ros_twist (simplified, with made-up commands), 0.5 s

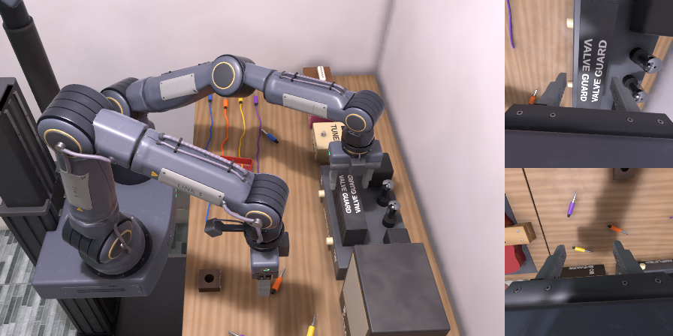R 401 -316 216, -1 0 -100, -1 100 0, 70. L 614 -62 169, 1 0 -100, 100 1 1, 66. Base. Camera 375 -789 1050, 1 66 -75, 100 -3 -1

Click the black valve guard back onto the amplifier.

right_twist: {linear: {x: 0.000, y: 0.001, z: 0.000}, angular: {x: 0.00, y: 0.00, z: 0.00}}
right_gripper: {position: 0.070}
left_twist: {linear: {x: -0.139, y: 0.107, z: 0.047}, angular: {x: 0.00, y: 0.00, z: 0.00}}
left_gripper: {position: 0.080}
cmd_vel: {linear: {x: 0.000, y: 0.000}, angular: {z: 0.000}}
